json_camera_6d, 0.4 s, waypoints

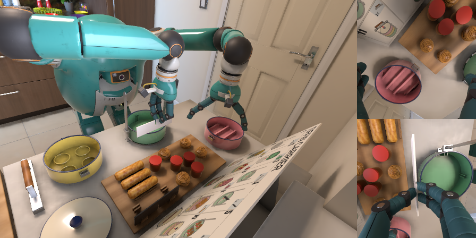R -59 -3 614, -16 77 61, -64 -56 53, 0, tips 0 -7 144, 12 6 146, -12 6 146. L 128 12 626, -12 81 57, -98 -18 5, 126, tips 0 92 134, 12 -90 136, -12 -90 136. Camera 1283, 12 -81 -57
{"right": {"position": [-0.059, -0.003, 0.614], "rotation": [-0.748, 0.310, -0.587, -0.644, -0.555, 0.527], "gripper": 0.000, "thumb": [0.000, -0.007, 0.144], "index": [0.012, 0.006, 0.146], "middle": [-0.012, 0.006, 0.146]}, "left": {"position": [0.128, 0.012, 0.626], "rotation": [-0.145, 0.552, -0.821, -0.983, -0.177, 0.055], "gripper": 0.126, "thumb": [0.000, 0.092, 0.134], "index": [0.012, -0.090, 0.136], "middle": [-0.012, -0.090, 0.136]}}

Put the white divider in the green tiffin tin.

{"right": {"position": [-0.100, -0.040, 0.690], "rotation": [-0.754, 0.306, -0.582, -0.635, -0.566, 0.526], "gripper": 0.000, "thumb": [0.000, 0.022, 0.124], "index": [0.012, -0.019, 0.131], "middle": [-0.012, -0.018, 0.131]}, "left": {"position": [0.128, 0.012, 0.625], "rotation": [-0.145, 0.551, -0.822, -0.983, -0.176, 0.056], "gripper": 0.126, "thumb": [0.000, 0.092, 0.134], "index": [0.012, -0.090, 0.136], "middle": [-0.012, -0.090, 0.136]}}
